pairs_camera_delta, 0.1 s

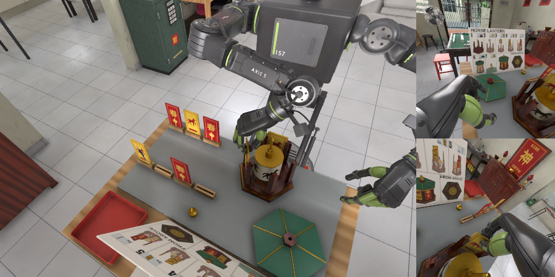R 115 28 690, 0 66 75, -100 -1 1, 0, tips 15 39 124, 24 54 125, 6 54 125, -10 43 56, -22 42 50. L 356 126 602, -50 26 83, 50 -69 52, 34, tips 15 -13 124, 15 -80 125, 6 -44 74, -10 -40 66, -21 -39 60. Base. Camera 732, -8 -64 -76

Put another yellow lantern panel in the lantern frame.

R: position x=+2 y=+14 z=+18 rotation rx=+0.1 ry=+0.3 rz=+0.4 thumb thumb_x=+1 thumb_y=+11 thumb_z=-4 index index_x=-1 index_y=-6 index_z=-2 middle middle_x=+0 middle_y=-5 middle_z=-3 ring ring_x=+0 ring_y=+0 ring_z=+0 little little_x=+1 little_y=-1 little_z=+0 | L: position x=+0 y=+0 z=+0 grip=+1 thumb thumb_x=+0 thumb_y=+0 thumb_z=+0 index index_x=+0 index_y=-1 index_z=+0 middle middle_x=+0 middle_y=+0 middle_z=+1 ring ring_x=+0 ring_y=+0 ring_z=+0 little little_x=+0 little_y=+0 little_z=+0 | base forward=+0 left=+0 turn_left=+0.0
